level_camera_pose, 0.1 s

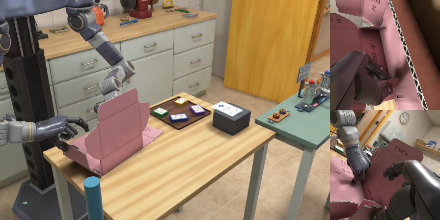R -296 606 906, 54 79 29, 69 -61 38, 81, tips 15 0 125, 24 95 126, 6 96 125, -10 40 66, -21 39 60. L -130 712 1039, 63 75 -20, 30 1 95, 0, tips 14 -36 124, 24 -49 125, 6 -45 123, -10 -43 56, -22 -42 51. Base. Camera 741, 0 48 88, 100 -1 0
R426652477554579529569439538081t500500500i500500500m500500500r500500500l500500500 L468678510563575480530501595000t500500500i500500500m500500500r500500500l500500500 B500500500

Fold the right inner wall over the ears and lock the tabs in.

R432648484554579529569438537078t503502500i500499500l501499499 L467682510561577481530499595001t507457475i492522488m498517489
